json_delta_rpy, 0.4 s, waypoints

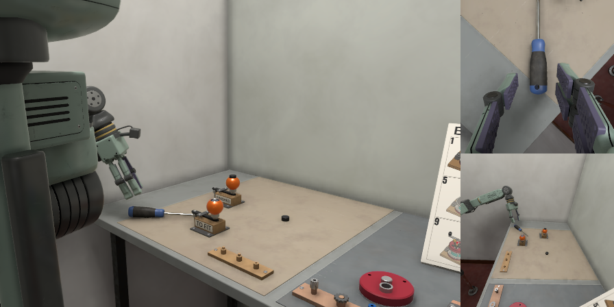R 641 260 85, 22 -36 -91, -86 -51 0, 48. Camera -93 -492 409, 83 51 -22, 52 -85 0

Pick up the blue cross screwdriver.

{"arm": {"position": {"x": 1.0, "y": -1.0, "z": -5.0}, "rotation": {"roll": 0.0, "pitch": 0.1, "yaw": 0.1}}}
